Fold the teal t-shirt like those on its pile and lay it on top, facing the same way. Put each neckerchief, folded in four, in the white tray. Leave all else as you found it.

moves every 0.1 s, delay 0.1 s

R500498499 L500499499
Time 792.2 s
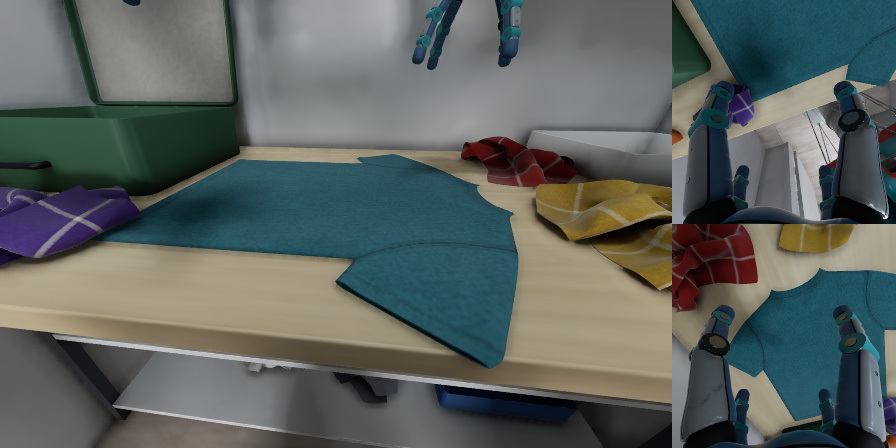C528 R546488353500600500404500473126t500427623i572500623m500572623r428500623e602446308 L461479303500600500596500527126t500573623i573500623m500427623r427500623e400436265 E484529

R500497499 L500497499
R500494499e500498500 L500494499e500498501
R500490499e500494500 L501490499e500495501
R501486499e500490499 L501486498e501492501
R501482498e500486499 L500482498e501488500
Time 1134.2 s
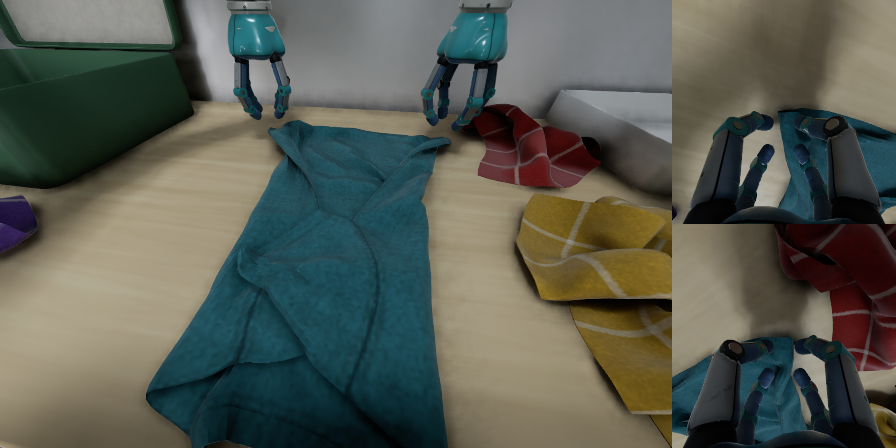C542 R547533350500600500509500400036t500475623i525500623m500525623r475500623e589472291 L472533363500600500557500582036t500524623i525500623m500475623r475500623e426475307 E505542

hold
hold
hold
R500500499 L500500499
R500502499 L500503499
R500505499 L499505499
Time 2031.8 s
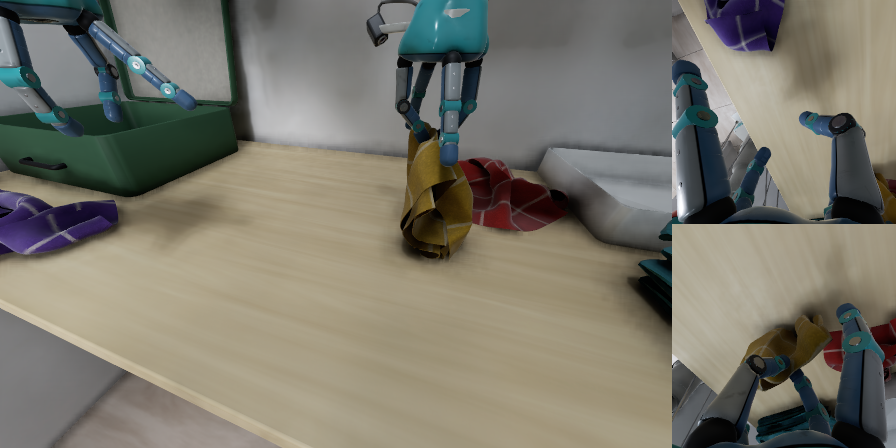C534 R526519325501600500600499496000t500500621i575500622m500513621r417500619e590455292 L439511316500600500487500599048t500531623i596500609m500469623r405500609e377451278 E502534

R475517500
R476518500
R476519500
R476519500
R477519500
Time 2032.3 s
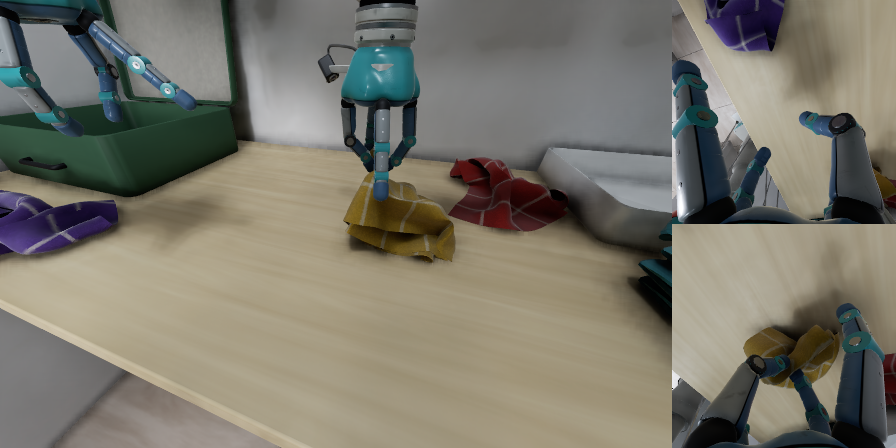C534 R512529326501600500600499496000t500500621i575500622m500513621r417500619e576461296 L439511316500600500487500599048t500531623i596500609m500469623r405500609e377451278 E502534

R478519500
R478520500
R479521500
R481520500
R483517500
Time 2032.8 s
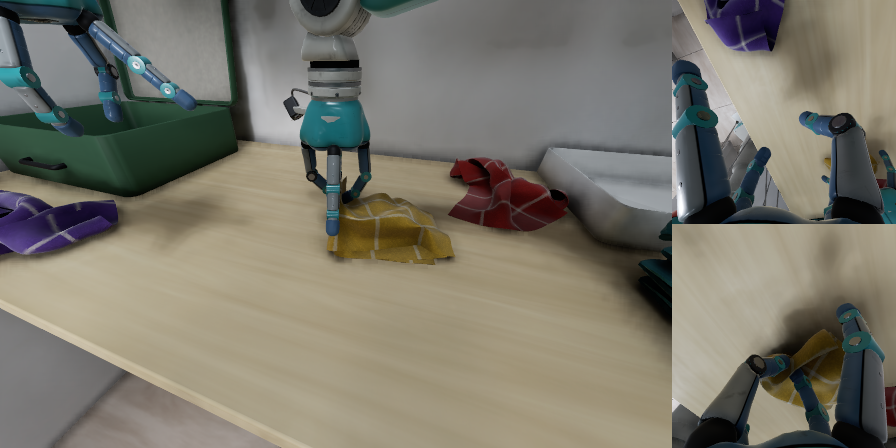C534 R499541327501600500600499496000t500500621i575500622m500513621r417500619e563470296 L439511316500600500487500599048t500531623i596500609m500469623r405500609e377451278 E502534

R487513499
R491509499
R496504500
hold
hold
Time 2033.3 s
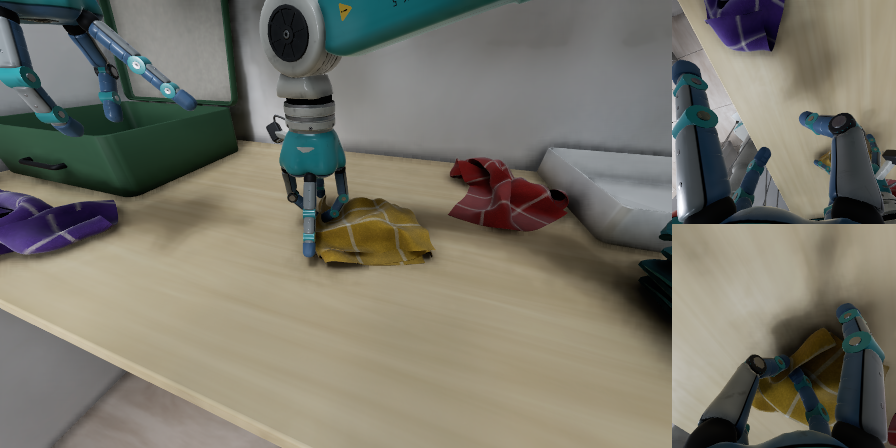C534 R493548327501600500600499496000t500500621i575500622m500513621r417500619e555475295 L439511316500600500487500599048t500531623i596500609m500469623r405500609e377451278 E502534

hold
hold
Rt500513489i505500498m500476483r496500497
R499498499t500492499i511500494m500496496r490500493
Rt500476502i515500491m500513502r491500493
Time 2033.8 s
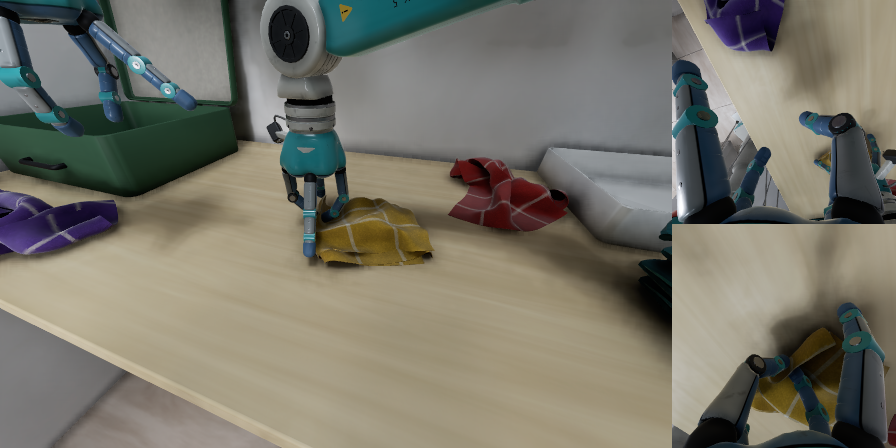C534 R493548327500600501600500496000t500499621i577500621m500512621r416500618e555475295 L439511316500600500487500599048t500531623i596500609m500469623r405500609e377451278 E502534

Rt500477502m500518503
Rt500478502i509500494m500519504
Rt500490501i506500496m500509502r496500497
Rt500496501i505500496
Ri504500497
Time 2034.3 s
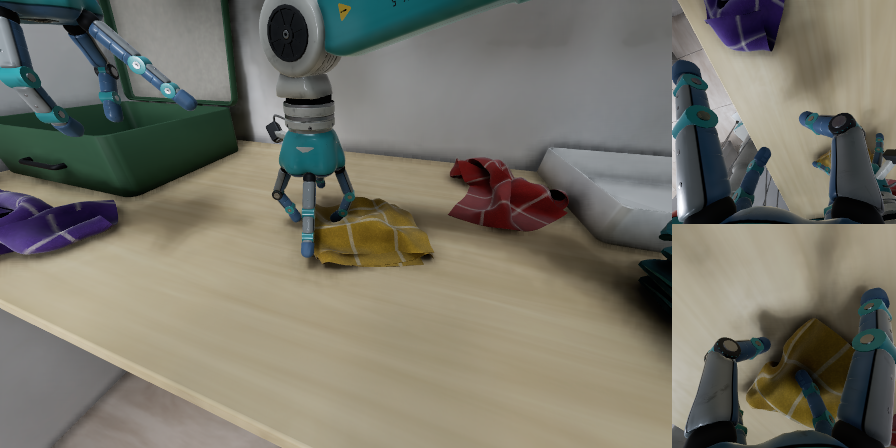C534 R493548327500600501600500496044t500471623i593500611m500528623r410500614e555475294 L439511316500600500487500599048t500531623i596500609m500469623r405500609e377451278 E502534

Rr497500497
R499498499r497500497
R498498499r497500497
R497498499r498500498
R497498499
R497497500
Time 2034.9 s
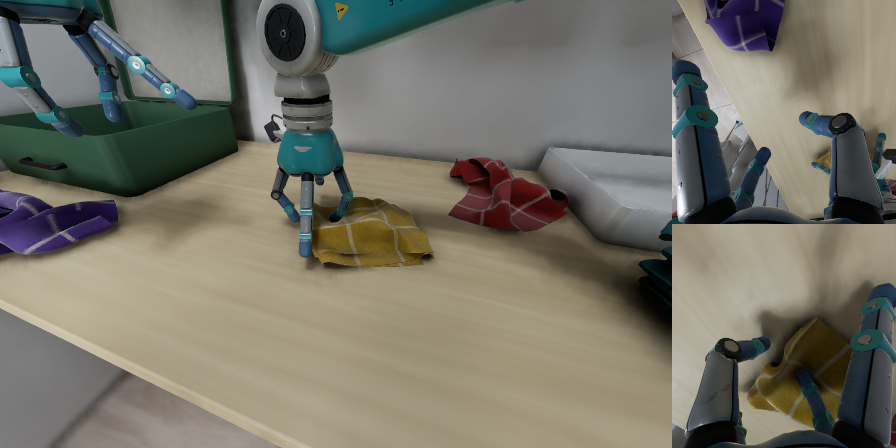C534 R492548327500600501600500496044t500471623i596500608m500529623r409500613e554475294 L439511316500600500487500599048t500531623i596500609m500469623r405500609e377451278 E502534

R498497500r496500497
R498498499
R498498499
R498498499r497500497
Rr497500497
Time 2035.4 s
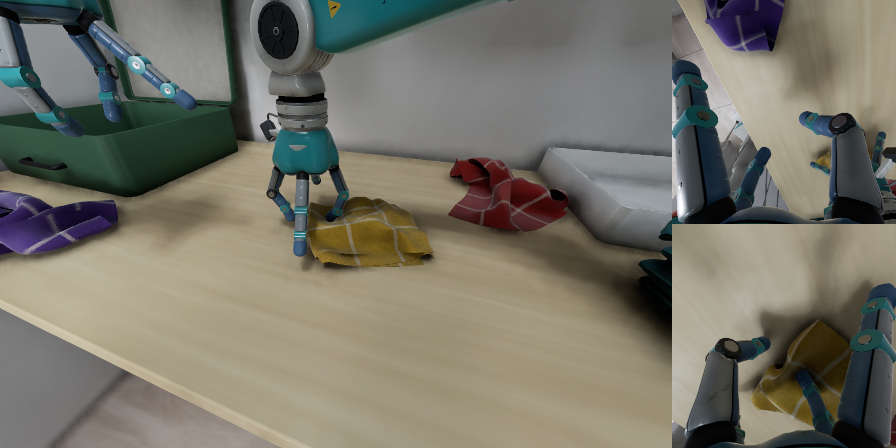C534 R491547327500600501600500496044t500471623i596500608m500529623r407500611e553475294 L439511316500600500487500599048t500531623i596500609m500469623r405500609e377451278 E502534

R499498499r497500497
hold
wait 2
R499490499t500497500m500503500
R499481499
R499473499
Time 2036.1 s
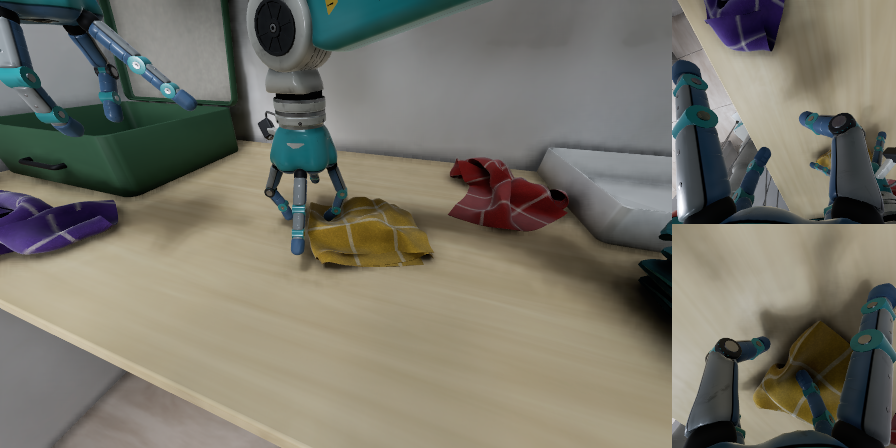C534 R490545327500600501600500496045t500471623i596500608m500529623r407500611e553474294 L439511316500600500487500599048t500531623i596500609m500469623r405500609e377451278 E502534

R500469499500501500500t500497500m500504500
R502469499500503500500t500495500m500506500
R506473498500505500500m500505500
R516476498500507500500
R525478497500508500500
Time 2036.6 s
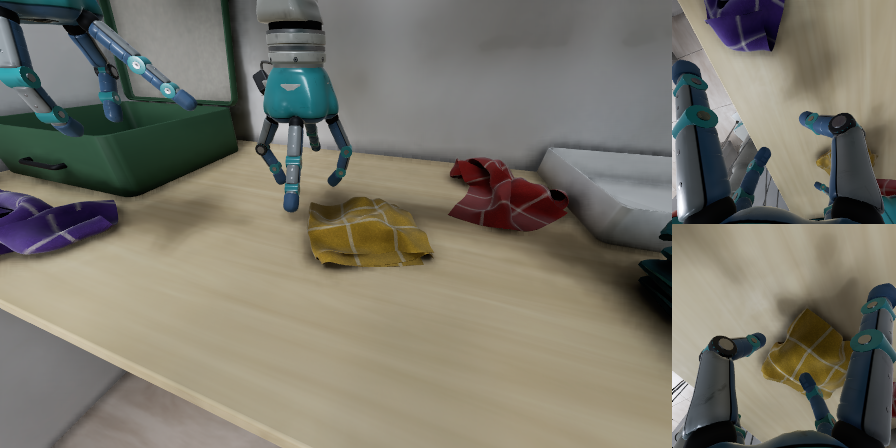C534 R491531327500600501600500492058t500464623i596500608m500536623r407500611e556465295 L439511316500600500487500599048t500531623i596500609m500469623r405500609e377451278 E502534

R534480496500508500500
R540481495499508500500
R545483495499509500500
R548486495500509500500e545485494
R549487494500508500500
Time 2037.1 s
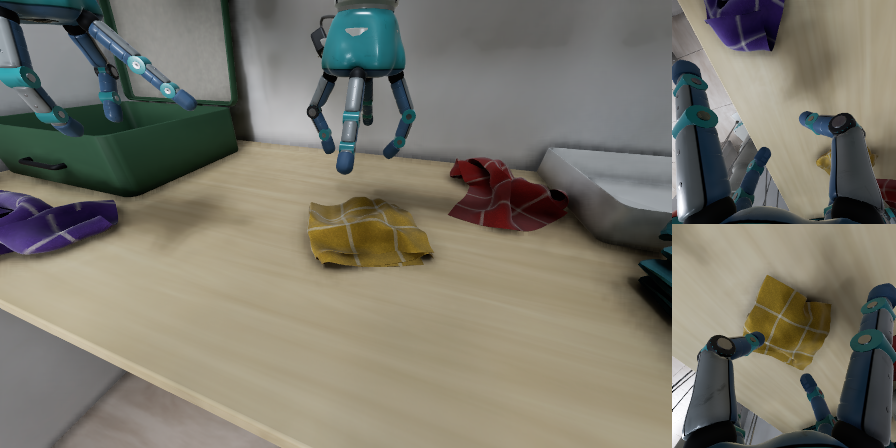C534 R510521325500600500597500476060t500464623i596500608m500537623r407500611e576457295 L439511316500600500487500599048t500531623i596500609m500469623r405500609e377451278 E502534

R547488494500508500500
R543491495500510500500
R540493495499511500500
R538493494499513499500
R536493494500515499500
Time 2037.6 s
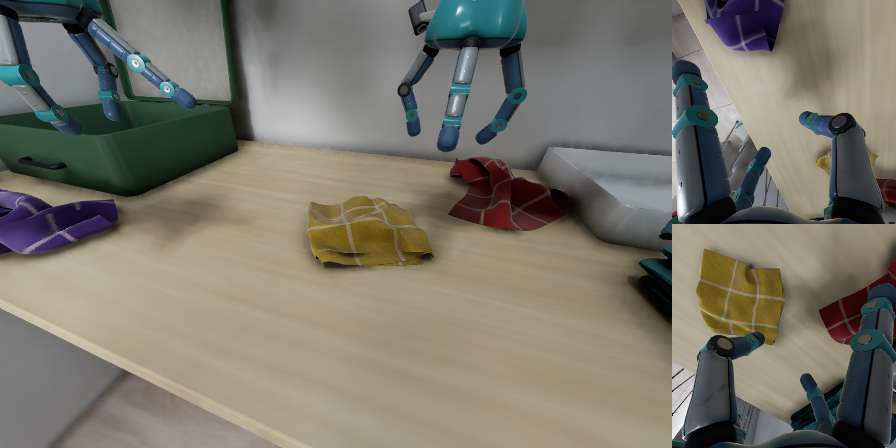C534 R535515322500600501591500459060t500464623i596500608m500537623r407500611e599451288 L439510316500600500487500599048t500531623i596500609m500469623r405500609e377451278 E502534

R534494495500516500500
R534495495500515500500
R532496495500514500500
R528497495500513500500
R521498496500510500500
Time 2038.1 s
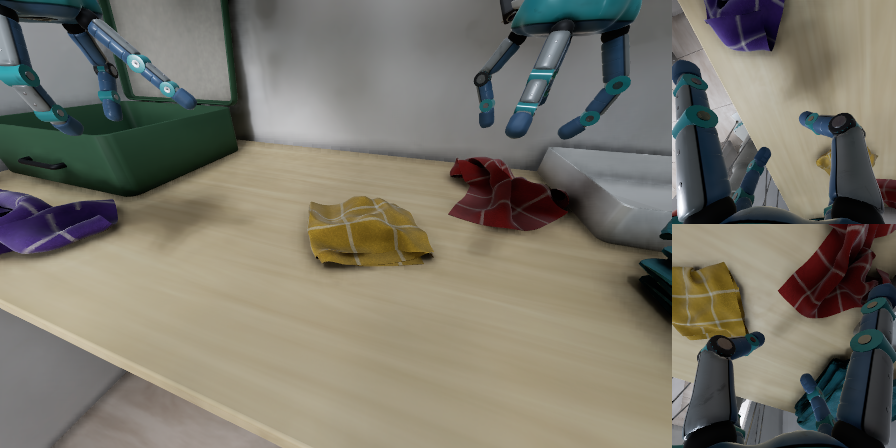C534 R555513320500600501576500435060t500464623i596500608m500537623r407500611e614449279 L439510316500600500487500599048t500531623i596500609m500469623r405500609e377451278 E502534

R515499497500507500500
R508499498500504500500
hold
hold
hold
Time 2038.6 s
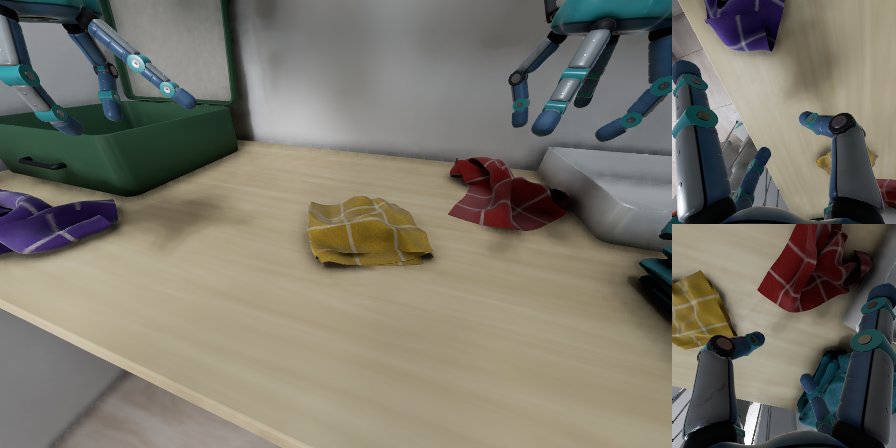C534 R562513319500600501568500426060t500464623i596500608m500537623r407500611e619449275 L439510316500600500487500599048t500531623i596500609m500469623r405500609e377451278 E502534

R502497499 L507499500t500498499m500503499r499500499
R505496499 L516499500t500494499i498500501m500509498r501500501
R508496498 L526499501t500498500i500500499m500503500r499500499
R509495497 L533500501t500495499i499500501m500507498r501500500
R510495497 L538502501500499500500t500503501i502500498m500496501r498500498
R511494497 L541503501t500503501r497500497
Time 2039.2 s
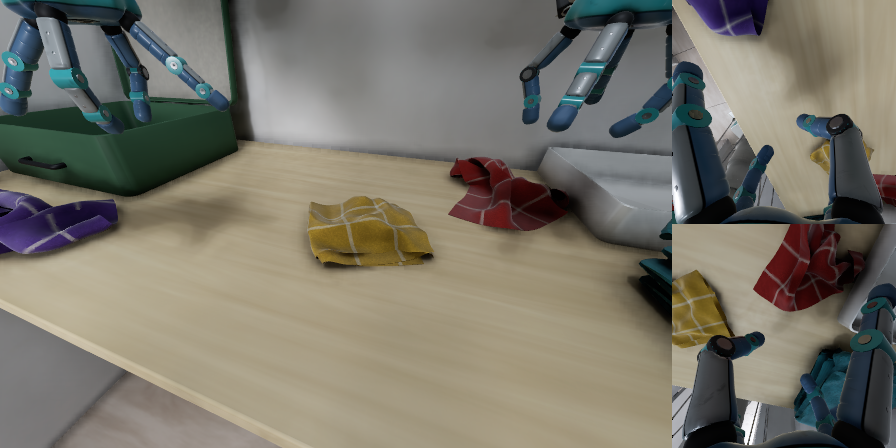C534 R565512318500600501568500426060t500464623i596500608m500537623r407500611e621448273 L450511317500600500487500599039t500527622i595500609m500475622r406500610e385452285 E502534

R511494496 L542504502501499500500r498500498
R511494496 L541506501501499500500r498500498
R510495497 L541507500500499500500i502500498
R509495497 L541507501500499500500i502500498r498500498
R508495496 L541507501i502500498e537501512
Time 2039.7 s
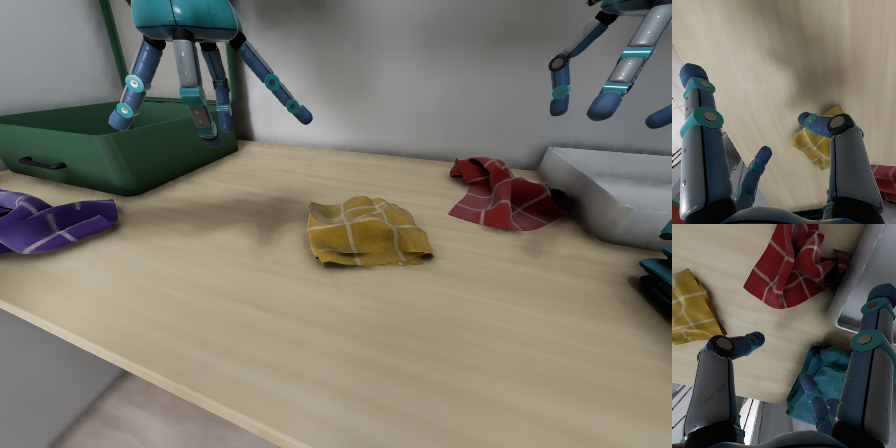C534 R571509317500600501568501426060t500464623i596500608m500537623r407500611e625448269 L472514318500600500484500599045t500530623i593500611m500471623r407500612e404454296 E502534

R508495496 L541508500t500499500i504500497r496500497e537504510
R508495496 L542508499501499499500t500495499i503500497m500506499r497500497e540508509
R507496496 L543509499t500499500i504500496m500500501r496500496e542509507
R507496496 L546510499500499500500e545508504
R507496496e503495494 L548513498500499500500m500498500r497500497
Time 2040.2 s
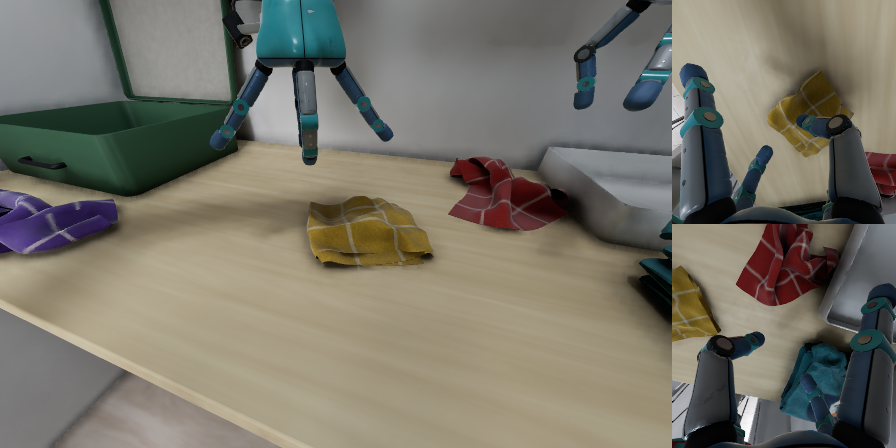C534 R575507315500600501568500426060t500464623i596500608m500537623r407500611e628447265 L496519318500600500483500599040t500527623i593500612m500473623r408500612e425457301 E502534

R506496496 L548515498i503500497
R505495496 L545516499501499499500
R505496496 L539519499501498500500r494500495
R504496496 L531521499
R502496497 L518522498r497500497
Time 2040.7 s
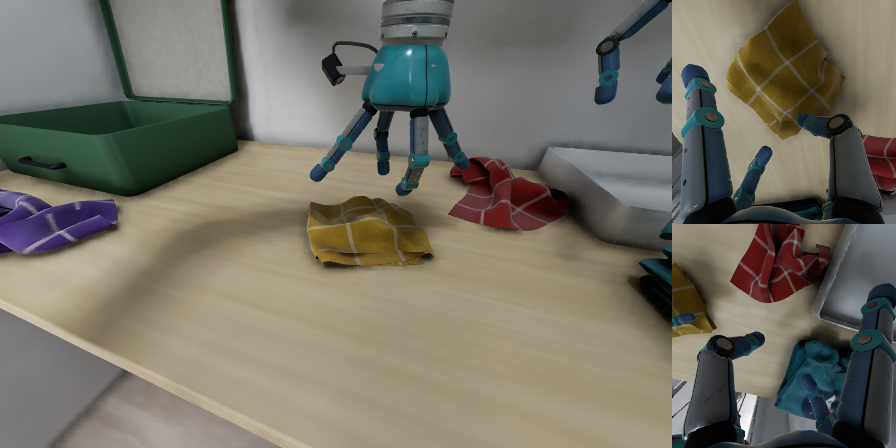C534 R578506314500600501568500426060t500464623i596500608m500537623r407500611e630445262 L520529318499600500481500598043t500528623i592500612m500471623r407500612e451464299 E502534

L508522499r498500498
R499497499 L502520500
R500497499 L500517499r498500498
L500509499r497500497
L500502499
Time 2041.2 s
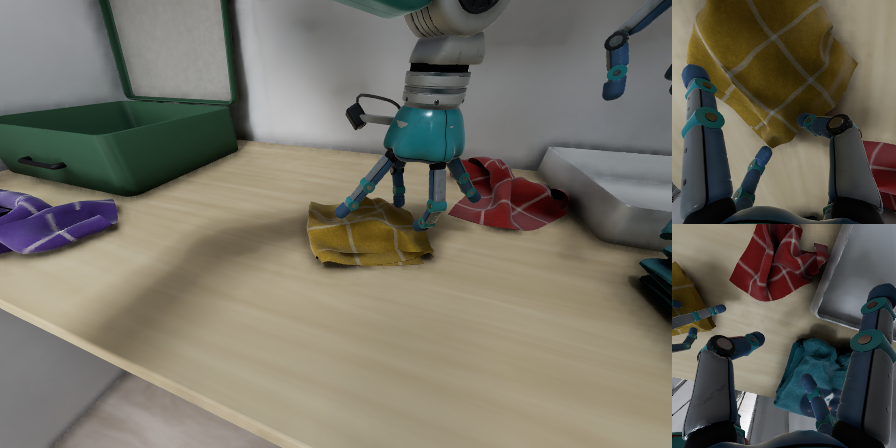C534 R579505313500600501568500426060t500464623i596500608m500537623r407500611e630445261 L526541317499600500480500598043t500528623i592500612m500471623r406500610e458471297 E502534

hold
Lr498500498
hold
L501500499
L503502498500501500500
L505504497500503500500
L505505498500504500500
